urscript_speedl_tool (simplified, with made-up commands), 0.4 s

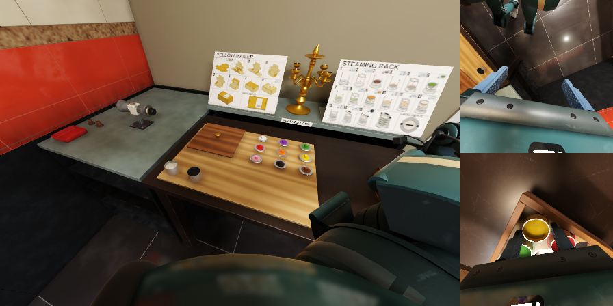R 581 438 322, 0 100 0, 88 0 48, 57. L -320 67 2, 0 100 0, -87 0 -50, 110. Base. Head -30 42. Camera 486, 0 67 74, 100 0 0

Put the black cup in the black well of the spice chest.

right: speedl(in_tool([0.000, 0.000, -0.022, 0.00, 0.00, 0.00]), a=5)
right: rq_move(103)
left: speedl(in_tool([0.000, 0.000, 0.000, 0.00, 0.00, 0.00]), a=5)
left: rq_move(0)
set_base([0.000, 0.000, 0.000])
set_head([0.00, 0.00])
